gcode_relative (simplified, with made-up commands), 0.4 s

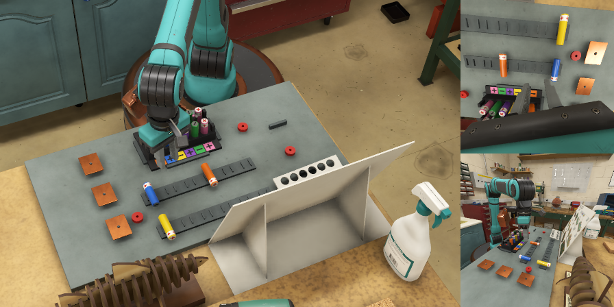R 739 -283 125, 6 3 -100, 47 -88 0, 29. Base. Camera 1774 -478 1411, -61 20 -77, 26 96 5

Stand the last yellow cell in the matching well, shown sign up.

G91 G1 X62.4 Y-23.6 Z-27.7 A0.6 B-1.1 C-12.4 S28.7
